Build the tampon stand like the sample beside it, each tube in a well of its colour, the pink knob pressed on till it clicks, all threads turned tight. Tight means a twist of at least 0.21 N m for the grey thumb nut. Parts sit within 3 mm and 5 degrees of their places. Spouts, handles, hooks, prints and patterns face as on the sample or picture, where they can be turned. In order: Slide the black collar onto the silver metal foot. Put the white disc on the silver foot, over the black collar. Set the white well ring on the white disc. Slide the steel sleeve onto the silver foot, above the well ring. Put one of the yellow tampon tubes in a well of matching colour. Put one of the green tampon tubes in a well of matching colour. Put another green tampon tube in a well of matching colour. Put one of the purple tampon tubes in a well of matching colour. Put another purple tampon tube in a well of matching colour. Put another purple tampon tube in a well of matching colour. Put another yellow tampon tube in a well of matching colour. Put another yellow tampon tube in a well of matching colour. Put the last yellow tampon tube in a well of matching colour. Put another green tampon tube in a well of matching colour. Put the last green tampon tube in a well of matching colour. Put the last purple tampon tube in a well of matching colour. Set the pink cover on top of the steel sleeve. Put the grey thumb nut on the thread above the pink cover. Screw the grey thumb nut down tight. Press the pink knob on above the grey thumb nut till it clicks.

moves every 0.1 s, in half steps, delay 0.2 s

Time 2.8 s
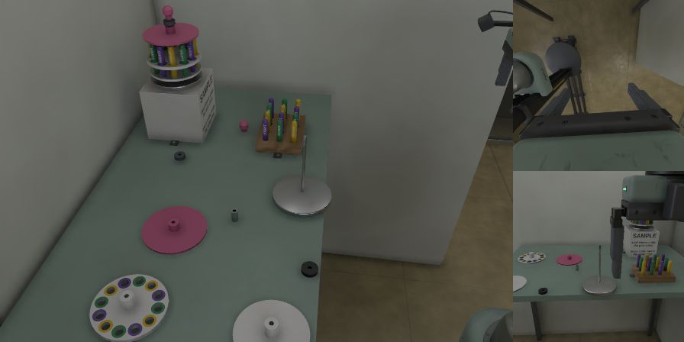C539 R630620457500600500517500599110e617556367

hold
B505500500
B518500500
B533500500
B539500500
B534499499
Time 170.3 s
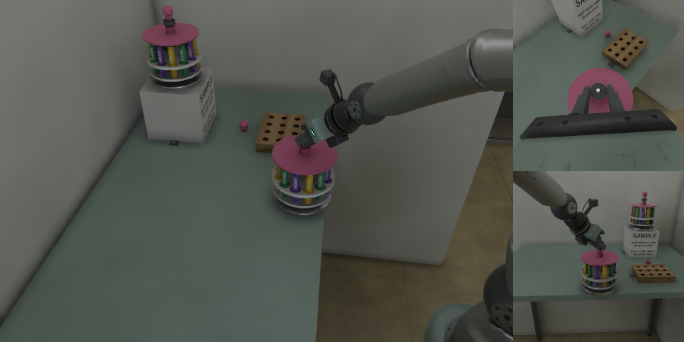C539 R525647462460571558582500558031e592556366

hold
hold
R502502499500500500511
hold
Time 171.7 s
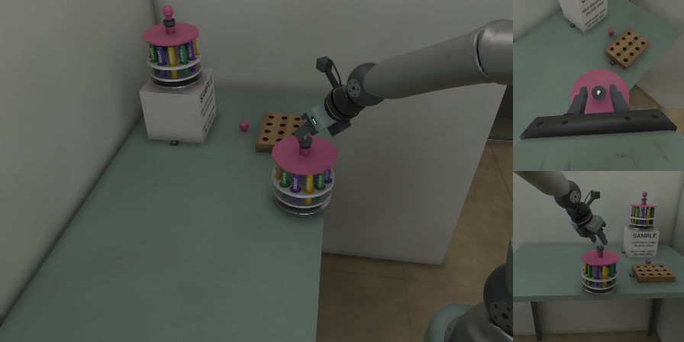C539 R525639462461577550577497564042e594556365

R502416496483478478500
R502422496484480477500
R500436497488482481500
R498458501490486487500
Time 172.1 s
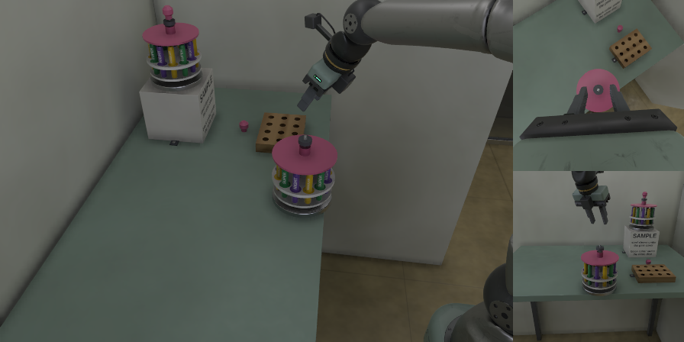C539 R526620461468588534563493577042e594556365

R498498504491488489500
R497538505490488487500e486508537
R497570505488484481500
R501586504486480478500
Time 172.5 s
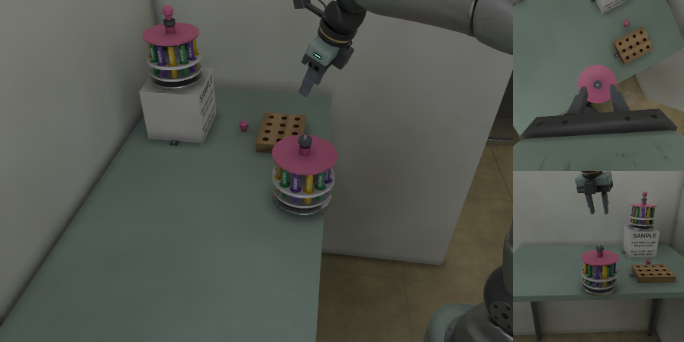C539 R525615461474594524554493584042e590557370

R498592501483476478500
R501590502484476477500
R500584500486478478500
R502574499488482481500
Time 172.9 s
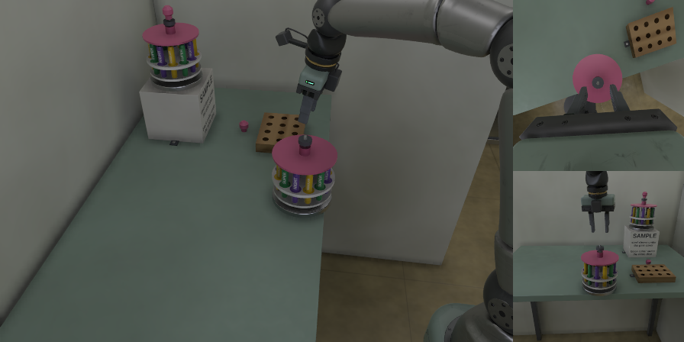C539 R525634462487599510538496592042e585560381

R502554499490488487500
R502532499494492492500
R502516499
R500508500
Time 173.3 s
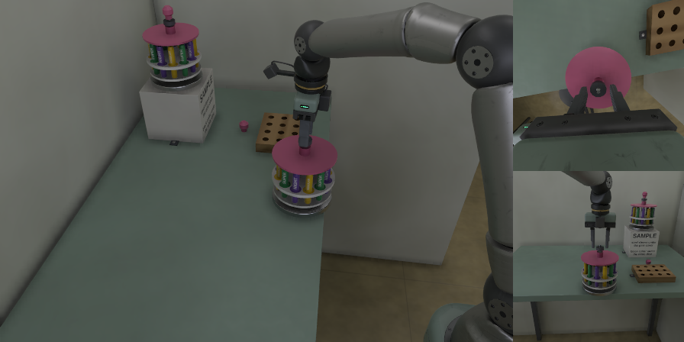C539 R525648462499600500527500596042e578565391

hold
hold
hold
R500500500500472500500
R500500500500442500500
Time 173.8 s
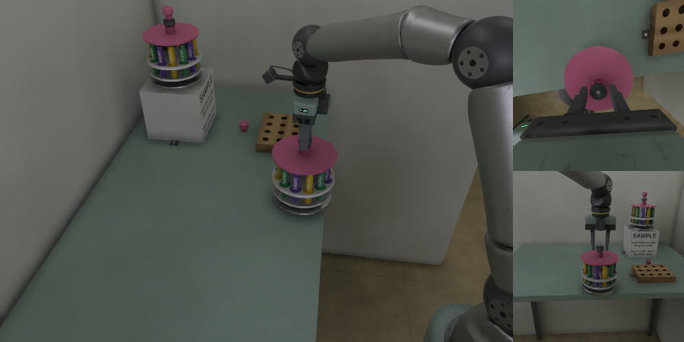C539 R525649462500600500526500597042e578566392

R501500502500418500500
R500500500500400500500
R500500500500394500500
R502500499500392500500
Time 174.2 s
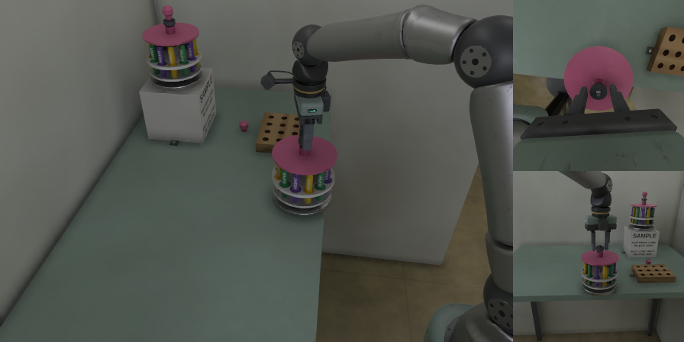C539 R526649462500600500488500599042e579566393

R500500500500392500500
R500500500500394500500
R500500500500410500500e517502512
R500500500500432500500
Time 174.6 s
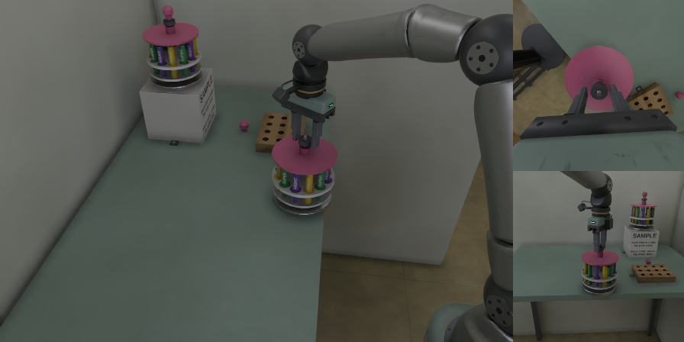C539 R526649462500600500419500559042e581566395

R500500500500462500500
hold
hold
R500500500500500500483
